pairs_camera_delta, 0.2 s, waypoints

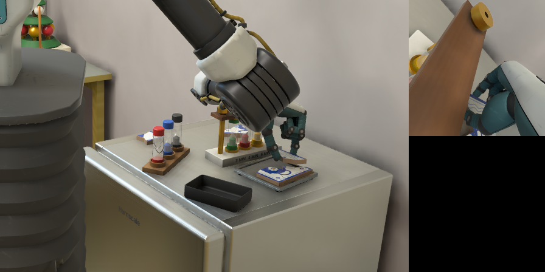R 167 33 1340, 13 99 10, 87 -17 47, 14, tips 16 25 124, 15 64 125, 7 44 66, -10 42 58, -21 41 53. Base. Camera 1251, 5 -94 -34

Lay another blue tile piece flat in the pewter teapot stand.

position x=+0 y=+3 z=+2 rotation rx=+1.0 ry=-1.0 rz=+0.0 grip=-14 thumb thumb_x=+0 thumb_y=+5 thumb_z=-1 index index_x=+0 index_y=-5 index_z=-1 middle middle_x=+0 middle_y=+0 middle_z=+0 ring ring_x=+0 ring_y=+0 ring_z=+0 little little_x=+1 little_y=+0 little_z=+0
